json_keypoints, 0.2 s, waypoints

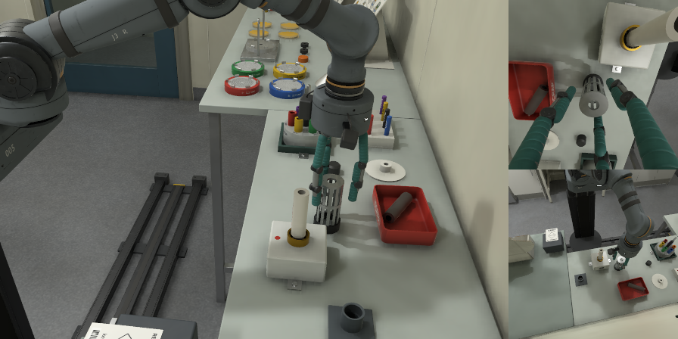R 677 125 87, -1 0 -100, -65 -76 1, 67. Base. Camera 619 -633 613, -10 83 -54, 99 12 1
{"arm": {"points": [677.9, 125.6, 206.6, 704.9, 158.5, 86.3, 648.5, 92.5, 86.9]}, "base": [0.0, 0.0, 0.000]}

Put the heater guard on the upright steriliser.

{"arm": {"points": [677.3, 125.3, 195.6, 704.9, 158.5, 75.5, 648.5, 92.5, 75.7]}, "base": [0.1, 0.0, 0.000]}
